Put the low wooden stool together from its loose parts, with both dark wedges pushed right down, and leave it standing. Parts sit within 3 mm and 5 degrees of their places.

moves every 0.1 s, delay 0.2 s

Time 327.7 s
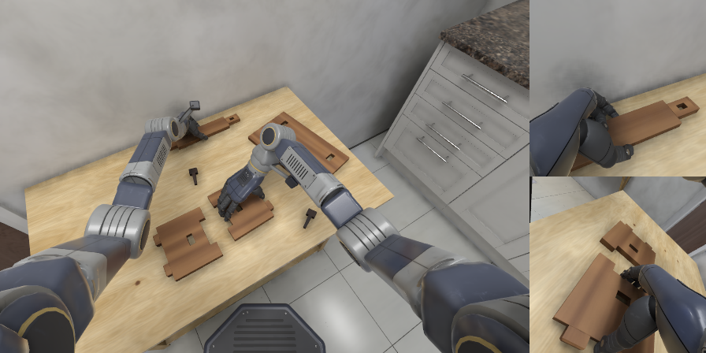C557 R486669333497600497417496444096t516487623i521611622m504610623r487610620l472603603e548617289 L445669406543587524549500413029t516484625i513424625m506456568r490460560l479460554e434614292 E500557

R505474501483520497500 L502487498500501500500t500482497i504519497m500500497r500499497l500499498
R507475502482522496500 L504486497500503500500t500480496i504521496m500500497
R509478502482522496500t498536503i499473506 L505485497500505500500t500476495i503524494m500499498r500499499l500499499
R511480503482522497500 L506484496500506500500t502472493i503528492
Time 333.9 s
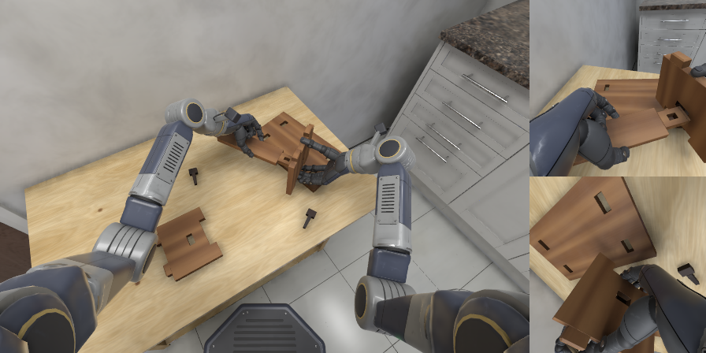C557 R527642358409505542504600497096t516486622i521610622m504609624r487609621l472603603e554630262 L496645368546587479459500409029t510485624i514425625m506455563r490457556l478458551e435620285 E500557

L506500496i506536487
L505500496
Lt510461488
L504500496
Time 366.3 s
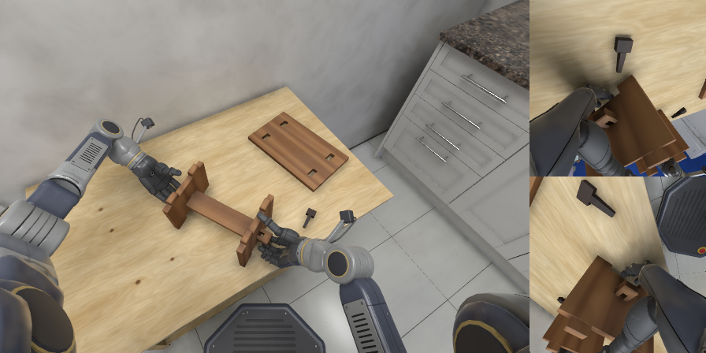C557 R500651308416509554508600497096t515476617i522615618m504629612r487618615l472613596e551622205 L446651339588501452500400498096t515523616i521383618m505372613r488382615l472386594e403601287 E500557

R520489488m500504497e502491487 L479489510m499490491
R514486491i500501500m500497502e503494492 L486486506i500499499m499495495
R507490495m500489508e501497497 L494489503m499506504
R503496497m500488509 Lt501500500m500517512
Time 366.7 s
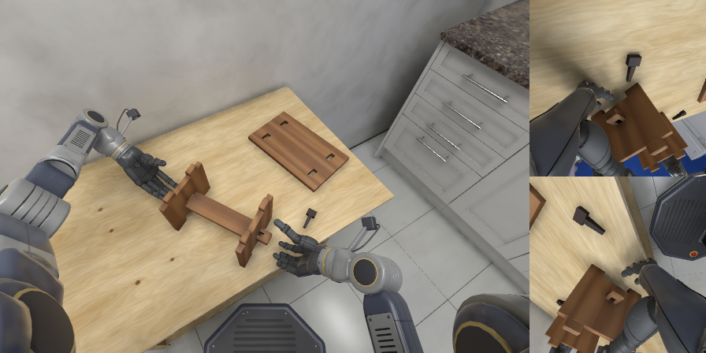C557 R509647303416510554509599496096t515476617i521616617m504637606r487618615l472613596e551617198 L437647343588502453501400498096t515523616i521384618m504359602r488382615l472386594e404595293 E500557

R501499499500500500500m500488508 Lt500500501m500517512
R501500499m500490506 Lm500517512
Lm500510506
hold
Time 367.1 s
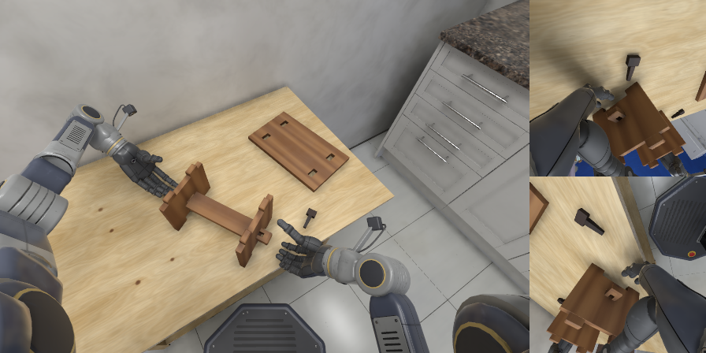C557 R510645302416510554509599496096t515477617i521617617m504623616r487618615l472613596e552617197 L436645344588502453501400498096t515523617i521384618m504375614r488382615l472386594e404594294 E500557

Lm500502501
L500500499
hold
hold
hold
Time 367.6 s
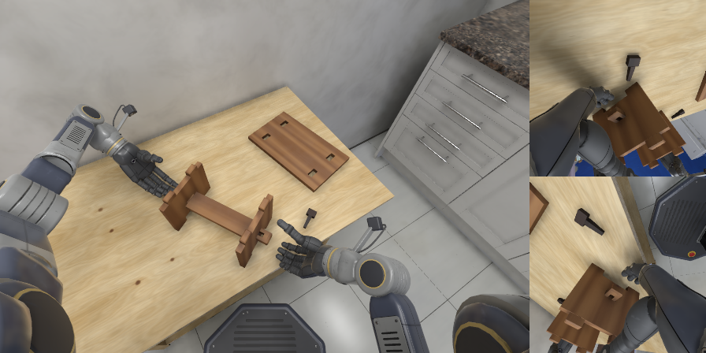C557 R510645302416510554509599496096t515477617i521617617m504618619r487618615l472613596e552617197 L436645344588502453501400498096t515523617i521384618m504383619r488382615l472386594e404594294 E500557

R500505500501499502500t500506503i500492505m500491505r500492505l500492506 L501504497t500492504i500508505m500508505r500508505l500507506
R499509501501498503500t500510506i500488507m500488507r500488507l500489507 L501508496t500488506i500511507m500512507r500512507l500510508
R499511501501497503500t500510506i500488507m500488506r500488506l500488508 L501510496499500500500i500512506m500512505r500512506l500510508
R499510501501497503500t500507504i500487504m500488503r500488503l500490505 L501510496t500490504i500513504m500512502r500512503l500510506
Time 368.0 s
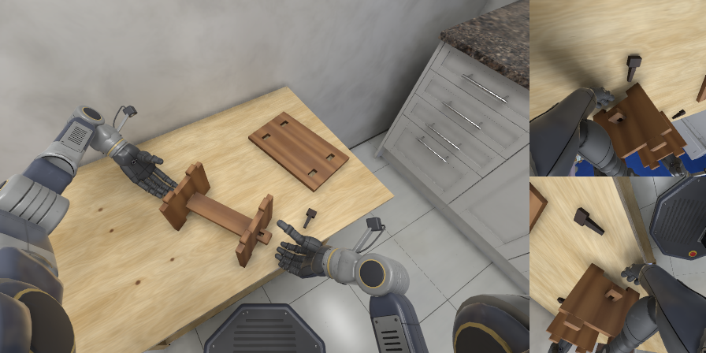C557 R510647302416508553508600497096t515480619i521613620m504613621r487614617l472609599e552617197 L436647344588502453501400498096t515520619i521387620m504386621r488385617l472389597e404594294 E500557

R499510501501497503500t500511503i500488502m500488501r500489501l500495503 L501510496499500500500t500488502i500511502m500511501r500511501l500509505
R499510501502498503500t500510502m500496500r500495500l500499501 L500509496t500490501m500506500r500505500
R499511500502498503500t500511503i500498500m500499500r500495500l500498501 L501509496t500495500i500504500m500505500r500505500
R498510500501498503500t500503500i500503499m500498499l500499501 L502509495499500500500t500501500i500499500m500500499l500502501
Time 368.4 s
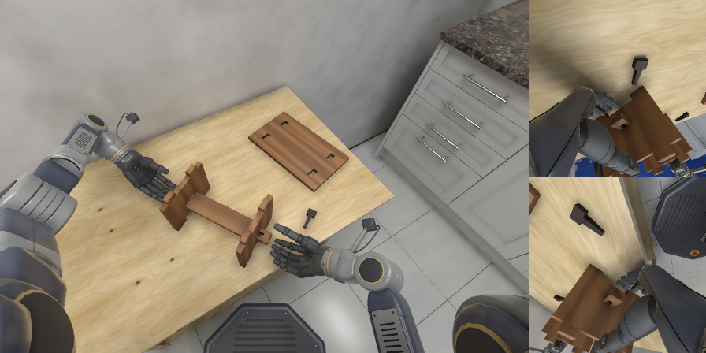C557 R509651303413504549503600498090t515492624i521595627m504598626r487599622l472598606e552618199 L436651343588501453500400499087t515505625i521403626m504402625r488401622l472401605e406595295 E500557

R496506502t500505501i500499500m500499500r500497500l500498501 L504506495t500493501i500504500m500503500
R493503503500499501500t500518501i500490501m500495500 L507503495t500499500i500499500m500501500r499502500
R492502503t500498499i500500499m500498500 L508501495t500491501i500504501m500503501e494503493
R492502503t500501500i501500500 L509501495t501484500i500508501m500505500e494502493
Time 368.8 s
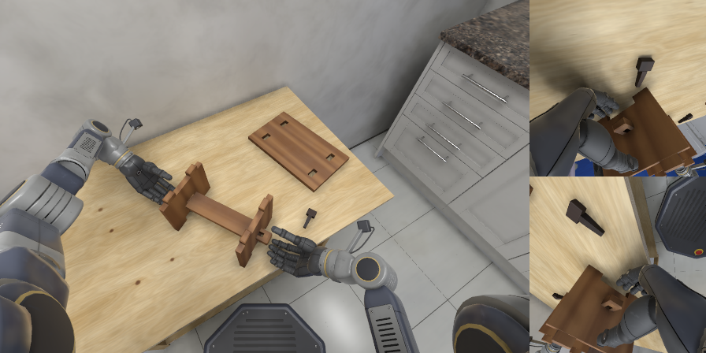C557 R507654304412500548500600500081t515500626i521595626m504597625r487595622l472596607e552619200 L437655341588500453500400500079t515500625i521406626m504405625r488404622l472404607e408596295 E500557

R493502503t500512499i500494500m500494500 L509501495t501481500i500511501m500506500
R493501503t500498500i500499500m500499500 L509501495t500507499i500497499m500499500
R493501503t500508500i500495500m500497500 L508500495
R494501503t500488498i500506499m500503500 L507500495m500496500
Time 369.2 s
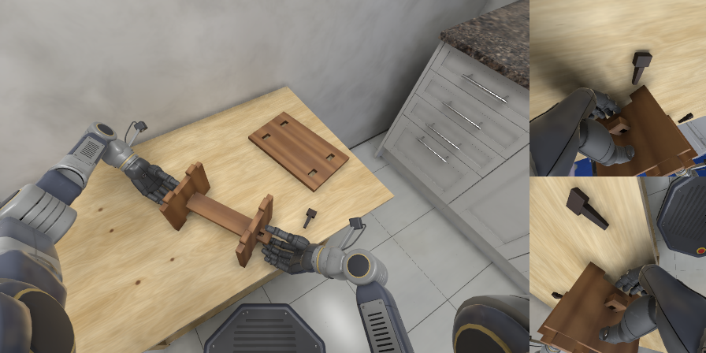C557 R503655306412500547499600500065t515511626i521589627m504592625r487595622l472595607e553621203 L441655339588500453500400500057t516484625i521414627m504410625r487405622l472404607e406598292 E500557

R495500502 L506500496
R496500502m500504499 L506500497
R496500501m500503500 L506500496
R497500501 L505500497m500499500
